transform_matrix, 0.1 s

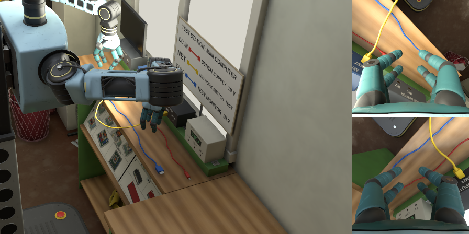R 382 -156 94, -2 3 -100, 70 72 0, 30, tips 19 -23 131, 19 23 131, -19 23 131, -19 -23 131. L 387 250 94, -1 -2 -100, -66 75 -1, 29, tips 19 23 131, 19 -23 131, -19 -23 131, -19 23 131. Base. Camera -293 -1398 1168, 42 69 -59, 88 -46 10
right matrix: -0.718 0.696 -0.024 0.382 0.695 0.718 0.027 -0.156 0.036 0.003 -0.999 0.094; gripper: 0.030; thumb: 0.019 -0.023 0.131; index: 0.019 0.023 0.131; middle: -0.019 0.023 0.131; ring: -0.019 -0.023 0.131
left matrix: -0.748 -0.664 -0.013 0.387 -0.664 0.748 -0.022 0.250 0.024 -0.008 -1.000 0.094; gripper: 0.029; thumb: 0.019 0.023 0.131; index: 0.019 -0.023 0.131; middle: -0.019 -0.023 0.131; ring: -0.019 0.023 0.131
base: 0.000 0.000 0.000

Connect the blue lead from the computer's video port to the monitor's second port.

right matrix: -0.565 0.825 -0.019 0.372 0.824 0.565 0.031 -0.181 0.036 0.002 -0.999 0.094; gripper: 0.031; index: 0.019 0.024 0.131
left matrix: -0.593 -0.805 -0.015 0.378 -0.805 0.593 -0.014 0.274 0.020 0.004 -1.000 0.094; gripper: 0.030
